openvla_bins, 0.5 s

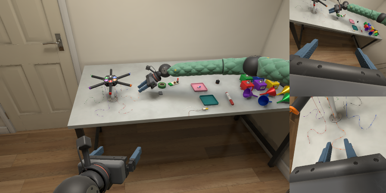R -32 -53 1251, -79 54 30, -11 -60 79, 36. L -76 161 544, 25 -16 95, 96 -6 -26, 110. Camera 1582, 1 -80 -60

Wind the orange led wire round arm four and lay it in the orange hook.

68 158 142 130 126 134 84 128 128 127 128 128 128 255
